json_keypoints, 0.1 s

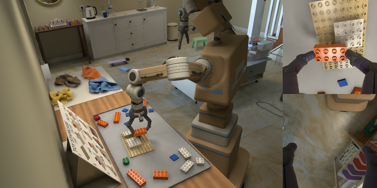R 348 -213 272, 0 0 -100, 0 100 0, 126, tips 0 -74 146, 0 74 147. L 216 587 72, 0 -2 -100, 65 76 -1, 57, tips 0 38 146, 0 -36 146. Base. Camera -360 1306 814, 53 -69 -50, -82 -57 -8
{"right": {"points": [348.6, -213.4, 391.9, 348.4, -286.2, 271.8, 348.4, -140.1, 272.0], "thumb": [0.0, -74.4, 146.1], "index": [0.0, 73.7, 146.7]}, "left": {"points": [215.9, 588.9, 192.3, 241.3, 615.7, 71.9, 191.4, 557.4, 72.8], "thumb": [0.0, 37.7, 145.9], "index": [0.0, -35.5, 146.2]}, "base": [0.0, 0.0, 0.000]}

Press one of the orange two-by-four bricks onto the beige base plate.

{"right": {"points": [348.3, -212.9, 392.0, 348.3, -285.9, 271.9, 348.3, -139.8, 272.0], "index": [0.0, 73.6, 146.8]}, "left": {"points": [195.8, 637.1, 191.8, 214.7, 661.9, 71.9, 177.6, 612.4, 71.8], "thumb": [0.0, 8.8, 138.0], "index": [0.0, 8.8, 129.2]}, "base": [0.1, -0.1, 0.000]}
